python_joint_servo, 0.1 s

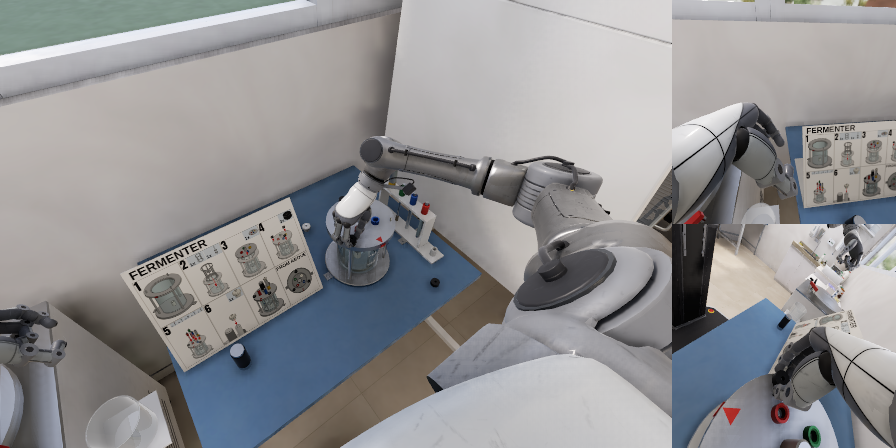R joints 28 62 -36 92 103 -72 -77, 542 -380 965, 0 0 -100, -9 100 0, 17, tips 16 36 134, 27 69 135, 7 69 135, -11 43 67. L joints 50 80 -85 135 4 -42 132, 539 202 1122, 12 -56 -82, -98 -21 0, 18, tips 16 -27 122, 18 -75 123, 7 -47 80, -11 -43 71. Torso joints 920. Base. Head -34 48. Camera 124 -45 1617, 55 -37 -75, -56 -83 0
right.servo_j([0.483, 1.082, -0.634, 1.610, 1.790, -1.262, -1.340])
right.gripper.move(0.017)
right.move_thumb(0.016, 0.036, 0.134)
right.move_index(0.027, 0.069, 0.135)
right.move_middle(0.007, 0.069, 0.135)
right.move_ring(-0.011, 0.043, 0.067)
left.servo_j([0.871, 1.399, -1.490, 2.348, 0.064, -0.727, 2.309])
left.gripper.move(0.018)
left.move_thumb(0.016, -0.027, 0.122)
left.move_index(0.018, -0.075, 0.123)
left.move_middle(0.007, -0.047, 0.080)
left.move_ring(-0.011, -0.043, 0.071)
torso.move(0.920)
base.move(0.000, 0.000, 0.000)
head.move(-0.592, 0.838)

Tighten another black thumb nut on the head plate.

right.servo_j([0.341, 1.154, -0.599, 1.795, 1.603, -0.941, -0.830])
right.gripper.move(0.002)
right.move_thumb(0.020, 0.071, 0.117)
right.move_index(0.023, 0.048, 0.127)
right.move_middle(0.006, 0.051, 0.127)
right.move_ring(-0.011, 0.044, 0.064)
left.servo_j([0.870, 1.399, -1.489, 2.347, 0.063, -0.726, 2.310])
left.gripper.move(0.017)
left.move_ring(-0.011, -0.044, 0.071)
base.move(0.000, 0.000, 0.001)
head.move(-0.591, 0.838)
